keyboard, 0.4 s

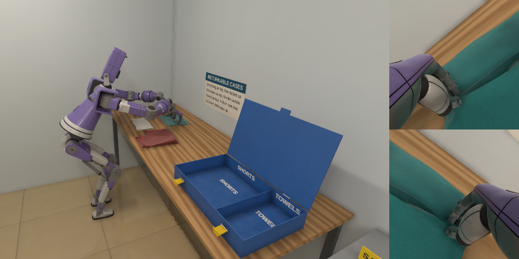R -111 772 2105, 0 100 0, 89 0 45, 3, tips 17 42 122, 22 60 125, 4 59 124, -13 55 121. L -193 772 2280, 1 100 0, -92 0 -40, 1, tips 16 -43 122, 21 -60 125, 4 -59 125, -13 -55 122. Base. Camera 789, 2 37 93, 100 -6 0

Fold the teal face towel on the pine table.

R> r35 x2 index -1 -1 0 L> d1 r35 x1 index 0 1 -1 middle 0 1 0 ring 0 2 0
